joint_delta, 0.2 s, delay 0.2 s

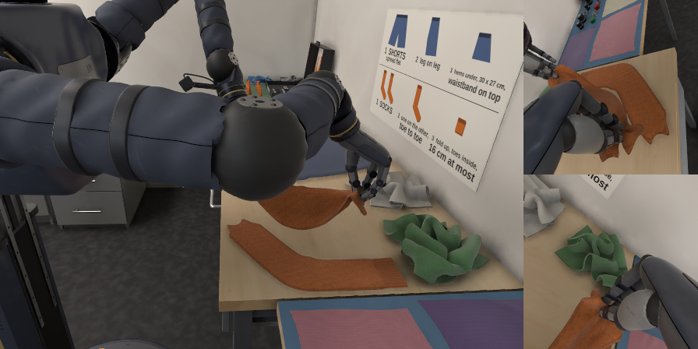R joints 87 16 -91 86 -128 77 -104, 620 4 297, 0 0 -100, 100 0 0, 0, tips 14 39 125, 19 54 126, 2 49 126, -12 46 122, -27 49 109. L joints -39 143 24 138 47 -14 67, 385 122 298, 0 0 -100, -58 82 0, 0, tips 15 -40 126, 22 -52 126, 4 -50 125, -12 -47 122, -28 -49 109. Torso joints 727. Base. Camera 379 -592 624, 6 89 -45, 100 -5 4

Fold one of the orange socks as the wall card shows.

R508541504543510508495500t505534483i500481491m503490495l500501500 L481510566512543455499500t503465484i497519491m501508496r500499500l500499500 B500500500
